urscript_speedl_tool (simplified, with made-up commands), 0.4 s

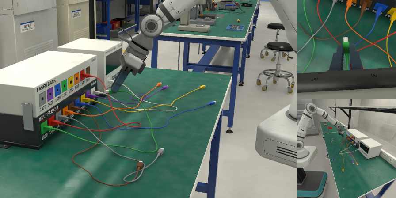R -95 378 1229, -50 87 -6, -14 -1 99, 11. Base. Camera 521, 1 32 95, 100 -3 0

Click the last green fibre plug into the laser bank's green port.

speedl(in_tool([0.202, -0.009, 0.054, -0.38, 0.01, 0.69]), a=5)
rq_move(254)
set_base([0.000, 0.000, 0.000])
